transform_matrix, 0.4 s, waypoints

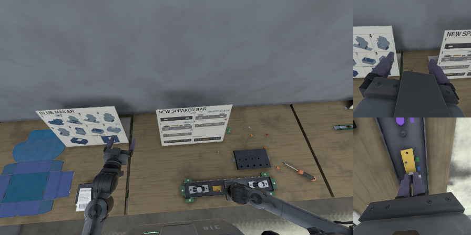R 85 -295 40, 0 0 -100, -100 0 0, 11. L 370 252 312, 89 -6 -46, -15 -98 -15, 94. Base. Head -4 68. Camera 217 -4 946, 37 -3 -93, -7 -100 0
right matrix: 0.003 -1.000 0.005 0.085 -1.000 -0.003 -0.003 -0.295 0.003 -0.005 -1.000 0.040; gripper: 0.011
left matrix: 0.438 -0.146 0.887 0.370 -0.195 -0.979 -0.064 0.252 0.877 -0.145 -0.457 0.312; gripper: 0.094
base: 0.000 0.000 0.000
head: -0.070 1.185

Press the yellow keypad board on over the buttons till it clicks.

right matrix: 0.003 -1.000 0.005 0.085 -1.000 -0.003 -0.003 -0.295 0.003 -0.005 -1.000 0.033; gripper: 0.008
left matrix: 0.438 -0.146 0.887 0.371 -0.195 -0.979 -0.064 0.252 0.878 -0.145 -0.457 0.312
